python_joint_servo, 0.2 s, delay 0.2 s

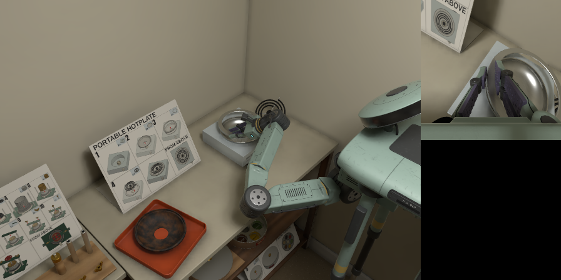R joints -67 92 69 134 126 93 -95, 738 52 125, 77 19 -61, 43 -86 27, 16. Torso joints 591. Camera -141 1058 1256, 54 -53 -66, -70 -71 -1
arm.servo_j([-1.175, 1.603, 1.208, 2.345, 2.191, 1.620, -1.663])
arm.gripper.move(0.016)
torso.move(0.591)

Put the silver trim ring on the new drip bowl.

arm.servo_j([-1.180, 1.593, 1.219, 2.349, 2.201, 1.611, -1.663])
arm.gripper.move(0.000)
